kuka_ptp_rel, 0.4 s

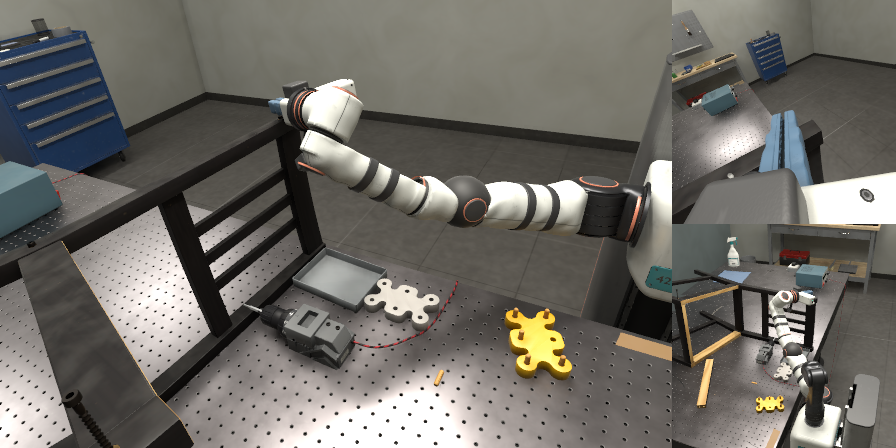R joints 103 46 28 -77 -77 46, 260 -704 354, -43 -88 -19, -90 43 4, 3. Torso joints 534. Camera 876 -182 627, -68 -47 -56, -51 86 -10

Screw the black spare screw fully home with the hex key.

PTP_REL {A1 2.34, A2 -0.47, A3 -4.16, A4 -4.28, A5 -0.13, A6 3.15}
GRIP(0.0)
